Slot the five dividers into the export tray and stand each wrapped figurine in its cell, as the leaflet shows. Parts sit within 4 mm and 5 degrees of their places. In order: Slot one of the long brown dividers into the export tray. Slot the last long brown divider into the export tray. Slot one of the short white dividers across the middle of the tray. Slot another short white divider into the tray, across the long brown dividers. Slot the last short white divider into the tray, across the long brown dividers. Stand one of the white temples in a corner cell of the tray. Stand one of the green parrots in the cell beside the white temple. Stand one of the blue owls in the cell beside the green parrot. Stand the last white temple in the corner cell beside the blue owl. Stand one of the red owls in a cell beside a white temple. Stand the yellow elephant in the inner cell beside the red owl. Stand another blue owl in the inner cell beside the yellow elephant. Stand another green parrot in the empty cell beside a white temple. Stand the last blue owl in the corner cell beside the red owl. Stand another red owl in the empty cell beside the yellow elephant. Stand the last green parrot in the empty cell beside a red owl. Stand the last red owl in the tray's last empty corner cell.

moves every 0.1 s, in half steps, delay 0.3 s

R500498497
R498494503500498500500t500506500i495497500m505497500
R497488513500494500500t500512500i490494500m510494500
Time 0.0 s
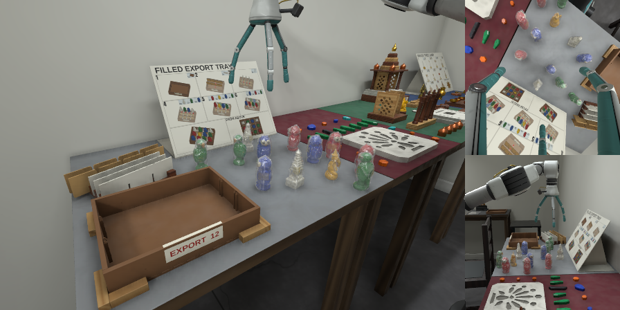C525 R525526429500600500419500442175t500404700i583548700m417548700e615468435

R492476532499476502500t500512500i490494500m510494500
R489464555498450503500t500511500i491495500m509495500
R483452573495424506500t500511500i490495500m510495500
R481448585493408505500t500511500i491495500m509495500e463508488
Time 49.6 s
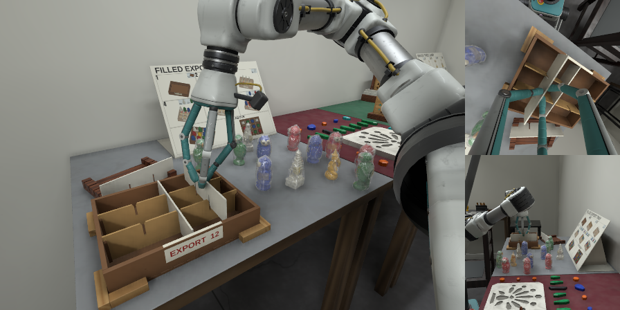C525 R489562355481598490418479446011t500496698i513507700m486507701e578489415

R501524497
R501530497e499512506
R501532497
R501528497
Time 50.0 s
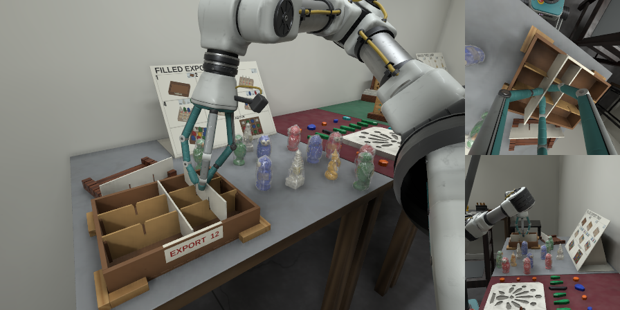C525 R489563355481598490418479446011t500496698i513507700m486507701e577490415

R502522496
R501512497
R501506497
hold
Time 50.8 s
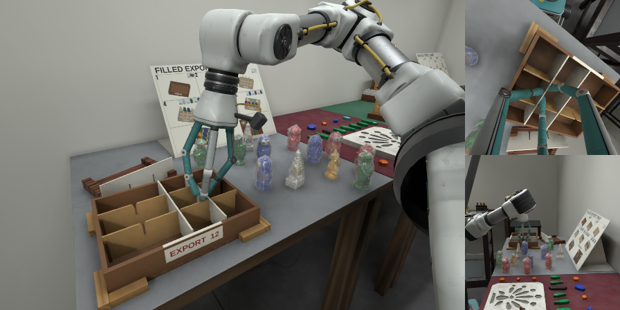C525 R489570355481598490418479446011t500496698i514508700m486508701e577492416

R498498497t500499500i501500500m499500500
Rt500498500
R497498495t500498500i502500501m498500501
R497496495t500498500i503501500m497501500
R500482496t500492501i506503500m495502500
R496464498500502500500t500486501i508504500m496502499
R481434507500512500500i506503500m499501499e501474486
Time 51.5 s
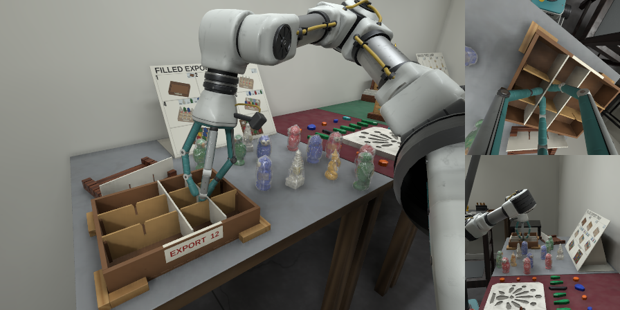C525 R489570355481598490418479446014t500494698i515509700m485509701e576492416

R459414518502528499500t500495500i502501499m501500499
R428418532501560497500i497498500
R403438545501592494500t500500501i496498500e430468470
R385464557500612493500i496498500e408472465
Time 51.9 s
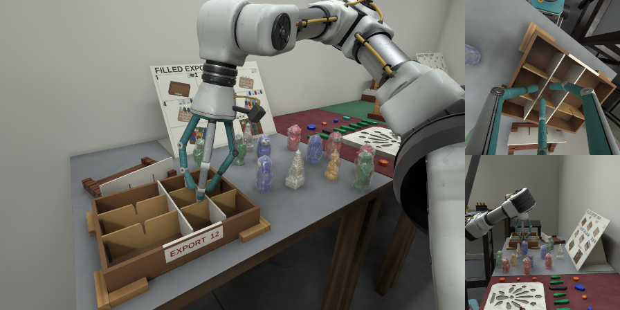C525 R488565355481598490418479448031t500481699i522512700m481511700e576490415

R375482561499622494500i498499500e396474456
R375498561500622496500e400474452
R383510558499616498500e397482448
R404528550499590498500e414496459
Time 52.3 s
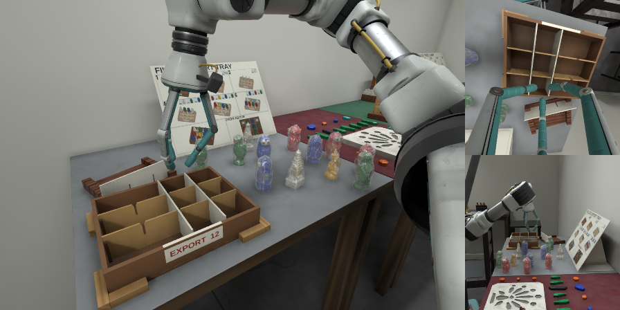C525 R471554364483598500402483497029t500480700i518510700m482511700e562482407

R430542536500562500500
R462544521501534502500
R482536509
R496520500
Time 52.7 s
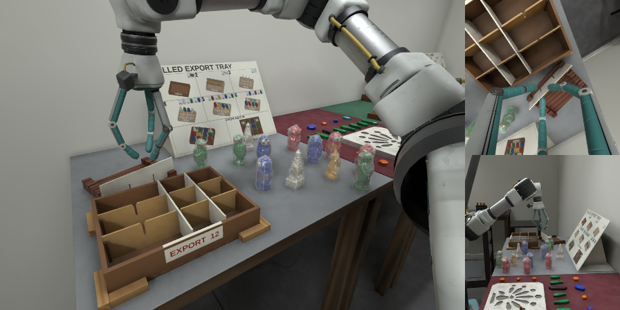C525 R453557374488599508417486554028t500480700i517510700m482511700e547480400

R501510497
R501504497
hold
hold
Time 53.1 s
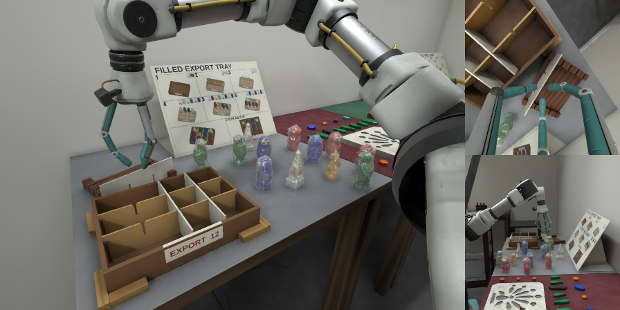C525 R450562377489599509423485563028t500480700i517510700m482511700e545481400

hold
hold
R501512497
R500526496
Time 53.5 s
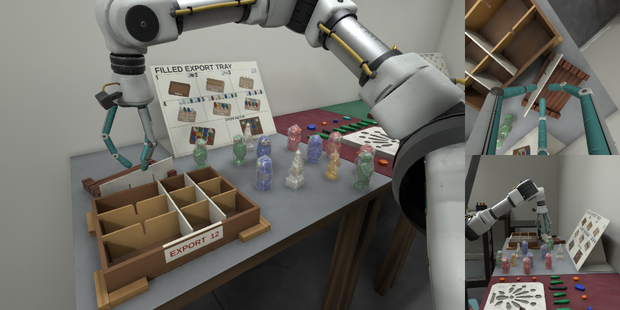C525 R450563377488599510423485563028t500480700i517510700m482511700e545481400

R501534497
R501532497
R501520497
hold
hold
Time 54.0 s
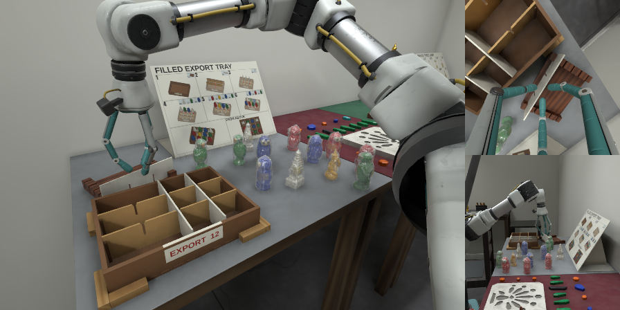C525 R449567377488599510423485562028t500480700i517510700m482511700e544483401

hold
hold
Rt500511497i496498500m505497500
hold
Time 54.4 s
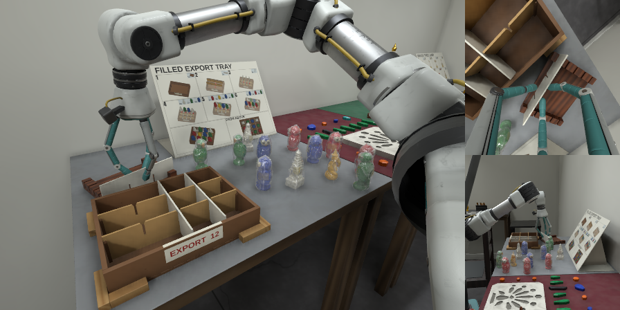C525 R449570377488599510423485562028t500480700i517510700m482511700e544484401

Rt500510498i497498500
Rt500508499
Rt500507499
Rt500508498
Rt500509497
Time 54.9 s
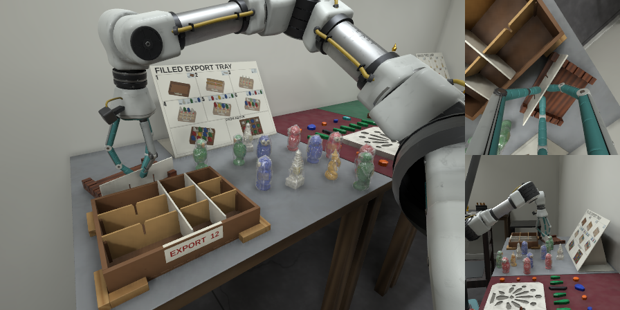C525 R449570377488599510423485562014t500491697i514508700m487508699e543484401

Ri499498499
Ri499496499m500496499
Ri499494499m499494499
Ri499493499m499493499
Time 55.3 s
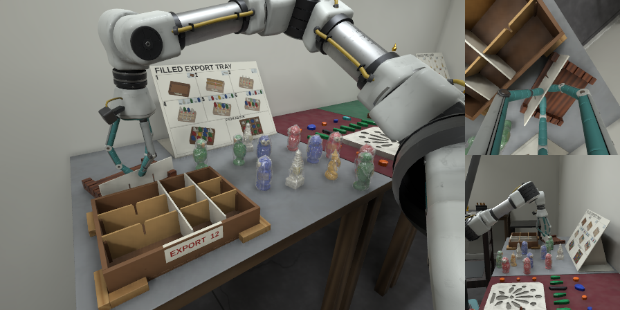C525 R450570376488599510423485562011t500497696i514510700m487510700e543484401

Ri499491499m500492499
hold
hold
R501482497
R501464497e503488493
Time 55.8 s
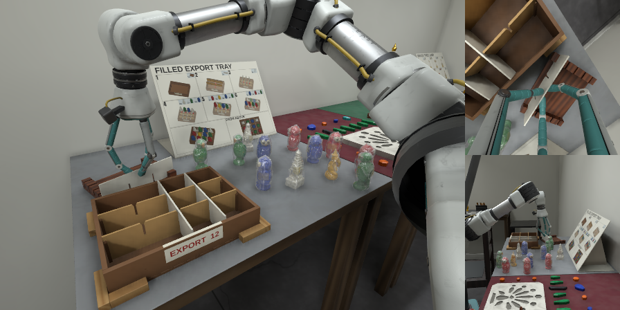C525 R449570377488599510423485562011t500497697i513508700m486508700e544484401

R501436497e504480488
R503418493e507474484
R507418481500494500500e508476486
R513432464500484500500e510480489
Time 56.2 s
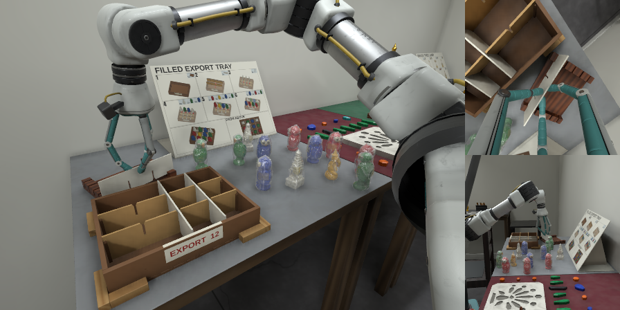C525 R449566377488599510423485563010t500496697i513507700m486507700e544483401

R524456436499452503500e517494504
R535476415499418503500e523512521
R542492404499392506500e525526534
R541496399497380507500e518536536
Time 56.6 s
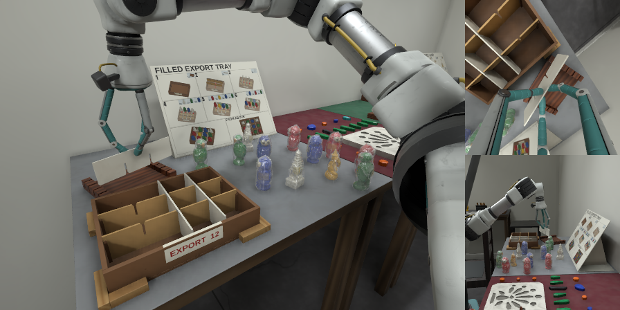C525 R451554373487599509420485558010t500496697i514507700m486507700e546478398

R540498398494376506500e507542534
R537498400493378504500e493544528
R534502406495400503500
R532506415497426502500
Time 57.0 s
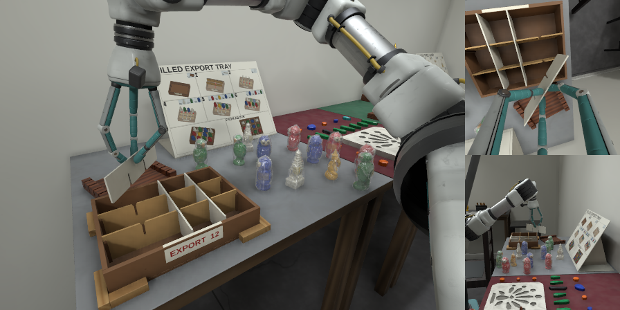C525 R457552355482598497402481494010t500496697i514507700m486507700e550482403

R524512436498458501500
R515518460497480499500
R507516481
R502512492
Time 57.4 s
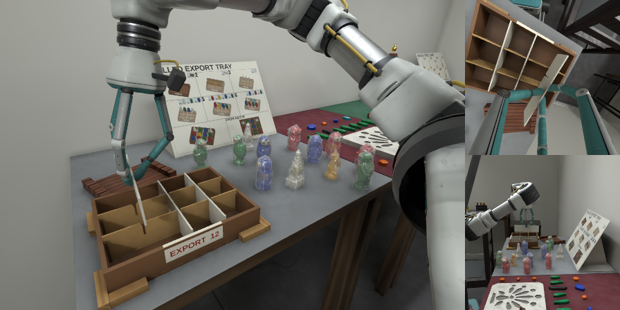C525 R462553341484598487415479452010t500496697i514507700m486507700e548486405

hold
R501502497
hold
hold
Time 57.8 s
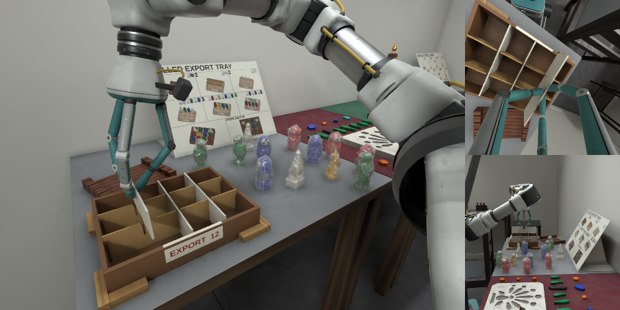C525 R464556338485598485418479447010t500496697i514507700m486507700e547487405

hold
R500504500497500502500
R500508500495500503500
R500512500
R501510497
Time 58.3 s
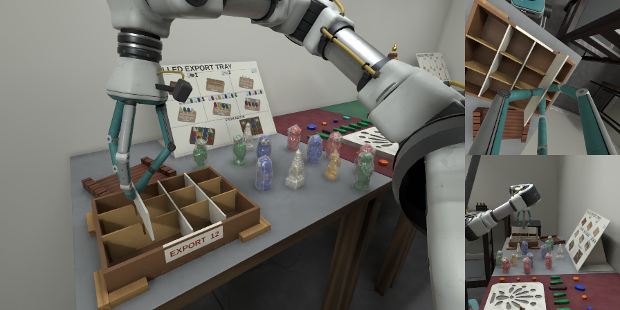C525 R464556338485598484418479448010t500496697i514507700m486507700e547488405

R501508497
R499506498
R498504501
R499504498
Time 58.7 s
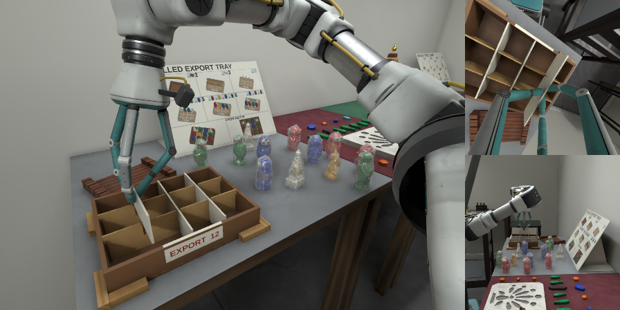C525 R463558338484597482418477448010t500496697i514507700m486507700e548489407

R501504497501500502500
R502506496504500502500
R503510493505500504500e503498501
R503512493505500504500e503494498
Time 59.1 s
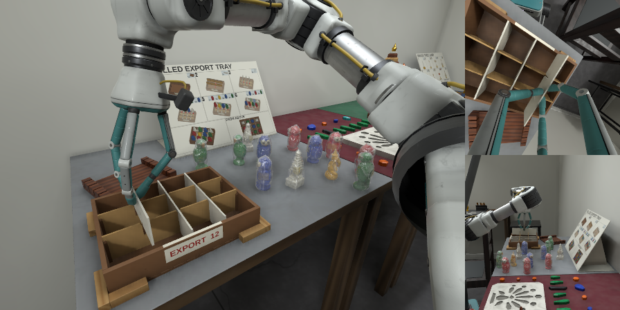C525 R463559339484597482418477448010t500496697i514507700m486507700e547490407

R503508493505500504500e500500500
Re501502502
R501500497
hold
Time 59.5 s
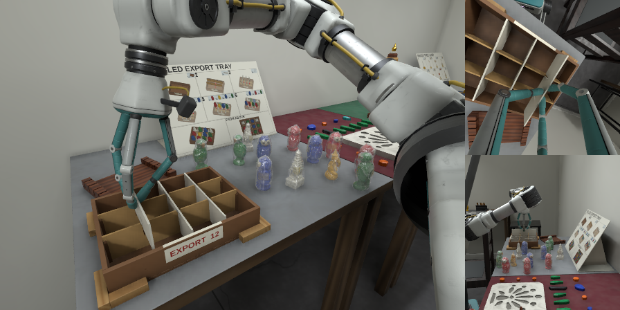C525 R463561338482597485418476447010t500496697i513507700m486507700e548489407

hold
hold
R501506497
R501514497
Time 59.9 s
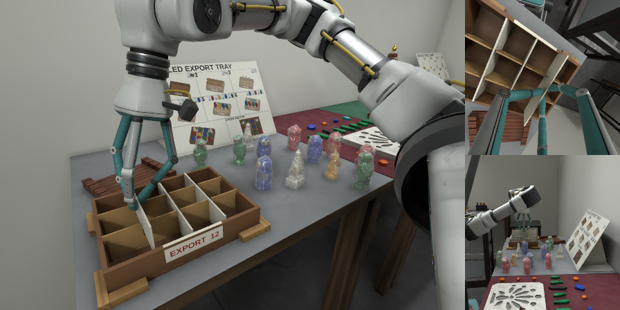C525 R464562338481597486418476447010t500496697i514507700m486507700e548489407

R501526497
R501530497
R501530497
R501528497
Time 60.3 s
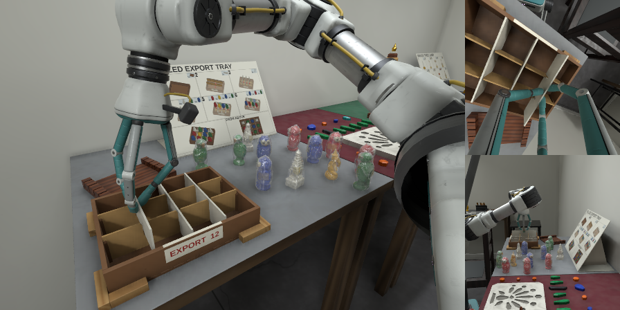C525 R463564338481597486418476447010t500496697i514507700m486507700e547490407

R501522497
R501514497
R501506497
hold
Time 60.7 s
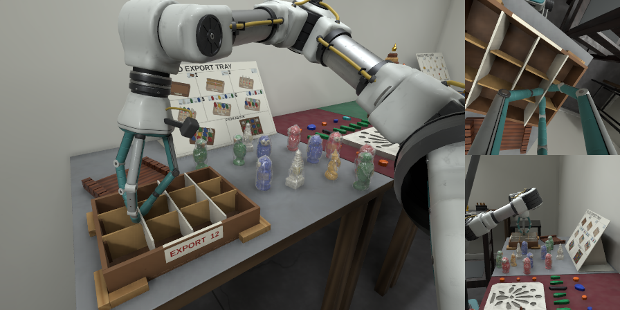C525 R464569338481597486418476447010t500496697i514507700m486507700e546492408

hold
hold
R500498496t500504499i500501500m501500500
Rt500499500i499500500m500500501
Ri501500500m499500500
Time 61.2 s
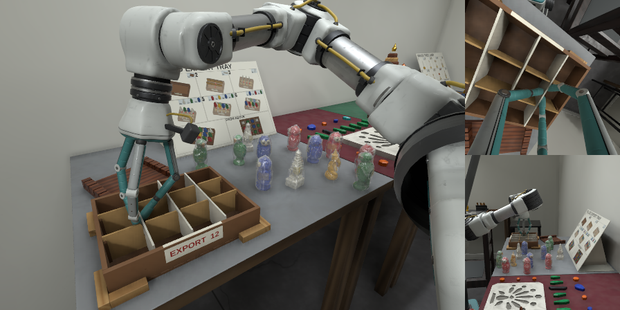C525 R464570338481597486418476447011t500496697i514507700m486508700e546493408

R498498497t500498500i502499500m498500500
R498498497t500498500i503500500m497500499
R497496495t500497500i503501500m497501500
R500486496t500489501i505503500m495503500
R500472496502500499500t500489502m497502500e502484492
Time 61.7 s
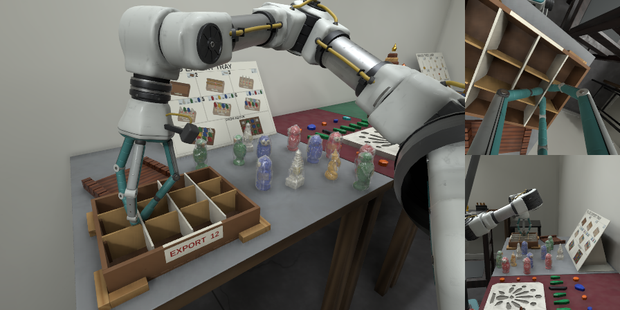C525 R463570338481597486418476447014t500494697i515508700m485509700e546493408

R500446496504500495500i503502500m499501500
R497426495508500490500t500497501i500500499m502499500
R496418493517500478500i498499500
R495424491523498469500i498499500
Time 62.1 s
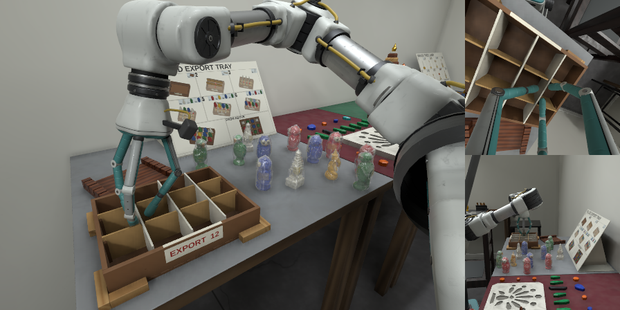C525 R463568338481597486418477447028t500483699i519511700m481511700e546492408

R494440490522498470500t500499500
R498458492515500479500
hold
hold
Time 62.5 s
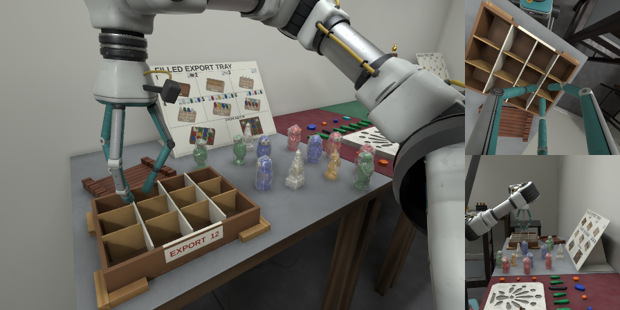C525 R463555338495600496417494445027t500481699i518510700m483510700e538482397

hold
hold
hold
R498500497e499498498
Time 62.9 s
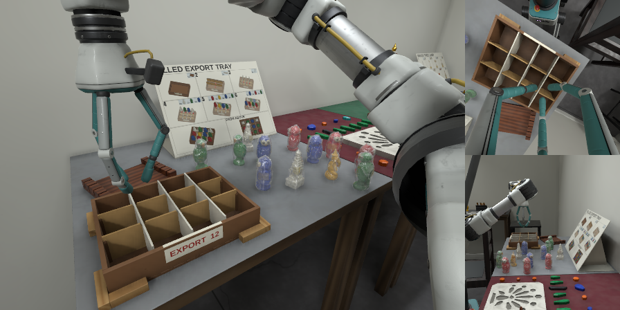C525 R463552338500600500416500445027t500480699i518510700m483510700e536481394

Re500494496
Re500490496
R501500497e502486496
Re504480495
Re503478493
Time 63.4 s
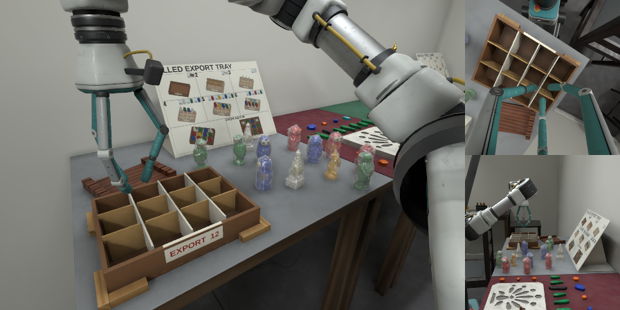C525 R463552338500600500416500445027t500480699i518510700m483510700e536480393

Re504478495
Re503476493
Re503474493
R501498497e504470491
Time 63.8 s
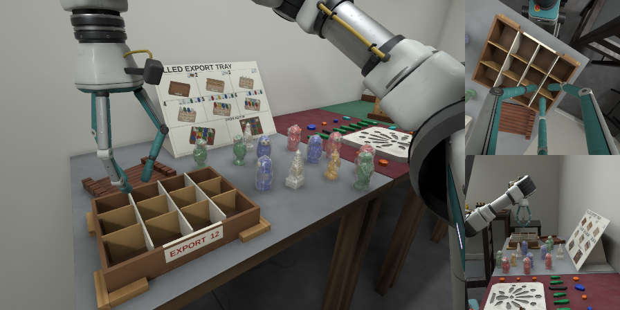C525 R463552338500600500416500445027t500480699i518510700m483510700e537476392

Re504470491
R501498497e503476493
Re502482496
R501496497
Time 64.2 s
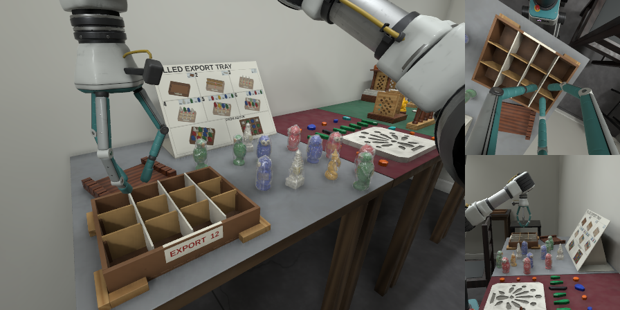C525 R463552338500600500416500445027t500480699i518510700m483510700e538471390

hold
R501496497
hold
hold
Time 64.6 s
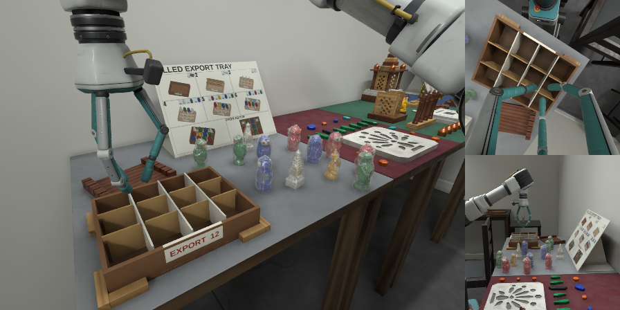C525 R463552338500600500416500445027t500480699i518510700m483510700e538467389

hold
B496504492
B489510477
B482517460
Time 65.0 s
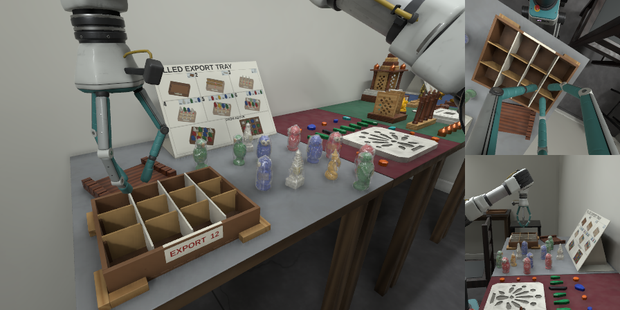C525 R463552338500600500416500445027t500480699i518510700m483510700e538467389

B476523446
B472527438
B471528435
B473527438
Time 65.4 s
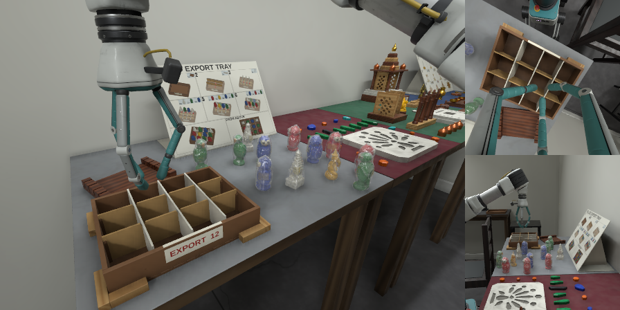C525 R473552341500600499411500455027t500480699i517510700m483510700e553467383

B476523446
B482516460
B490509477
hold
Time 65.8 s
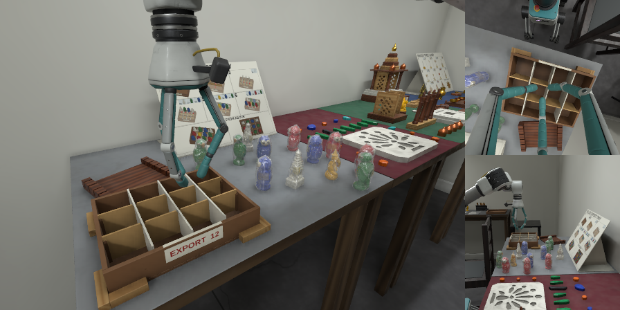C525 R489552342500600500404500472027t500480699i518510700m483510700e576467370

hold
hold
hold
hold
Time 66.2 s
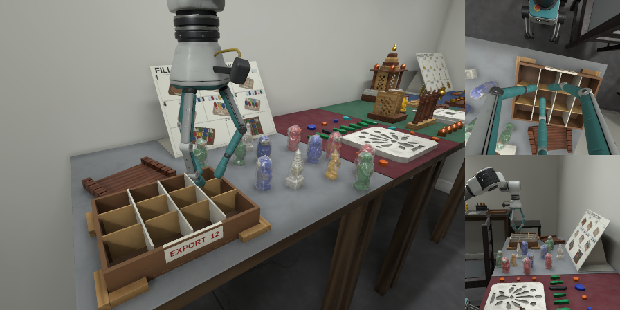C525 R493552343500600500403500476027t500480699i517510700m483510700e581467367

hold
hold
hold
R500498497
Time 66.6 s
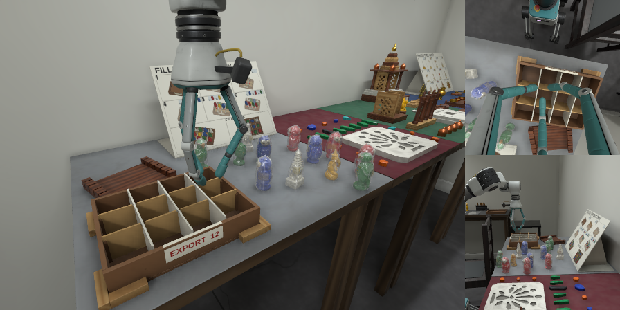C525 R493552343500600500403500476027t500480699i517510700m483510700e581467367

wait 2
R500484497t500495500i504502500m496503500
R502466504500502500500t500492500i506504500m493504500
R507444529500512500500
R515432561500526500500
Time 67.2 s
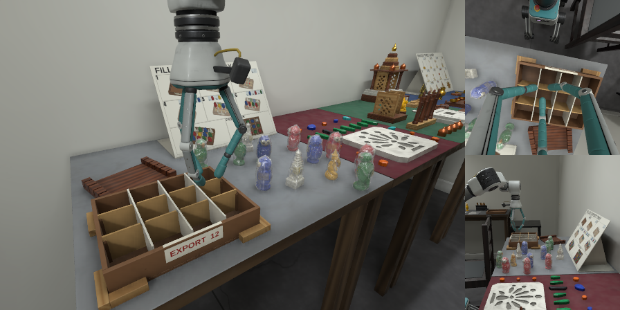C525 R493551343500600500403500476029t500479699i518510700m482510700e581467367

R524440597500550500500e543484504
R529456622500572500500e546488507
R534474639501590498500e546492507
R534484644501600498500e532500508
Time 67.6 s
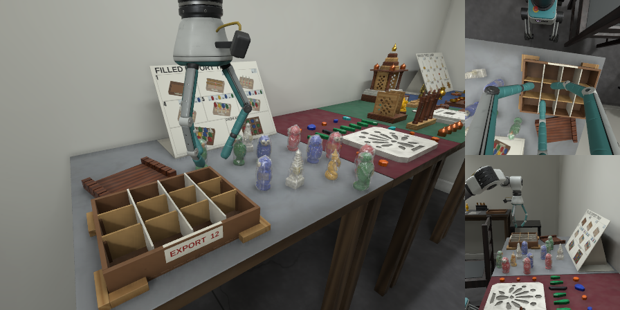C525 R495542351500600499401499489042t500472699i523514700m476514700e586464367

R533492646501606498500e526506509
R534496644503606500500e519506508
R536496646503608500500e509508508
R536496646503606500500e501510506
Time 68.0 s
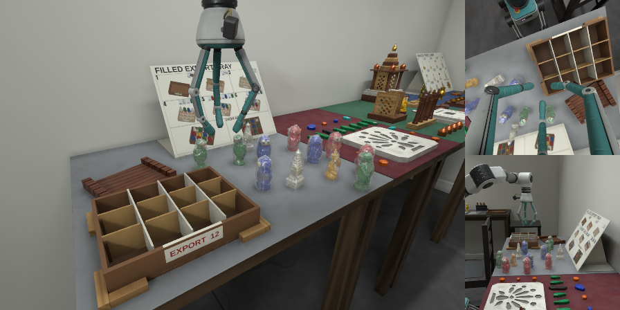C525 R500539372500600499406500535043t500472699i523514700m476514700e591463368

R534498644503606500500e485516509
R533500646503606500500e476520507
R534500644503606500500e462526508
R536506643503604500500e452534508
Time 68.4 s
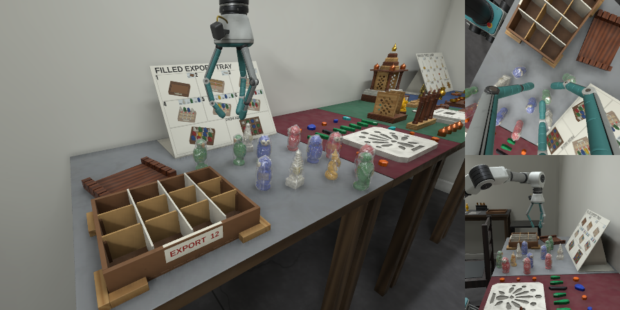C525 R506539400500600499451501587043t500472699i523514700m476514700e593464369

R533520636503590500500
R528532624503574500500
R524548594503550500500
R516556562503530500500
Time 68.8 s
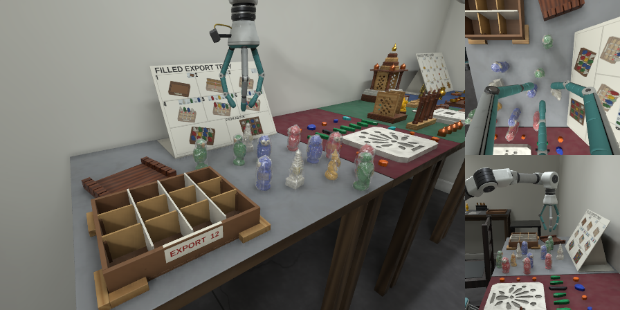C525 R511540422500600499502501600043t500472699i523514700m476514700e589467370

R510552532
R504538511
R502522501
R500510497
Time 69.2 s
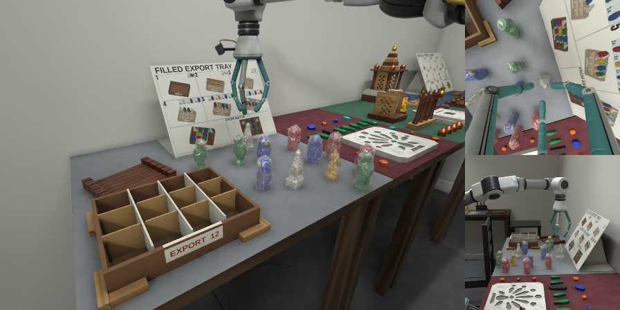C525 R515548438500600499530501595043t500472699i523514700m476514700e581476372

R500502497500500500500
hold
hold
hold
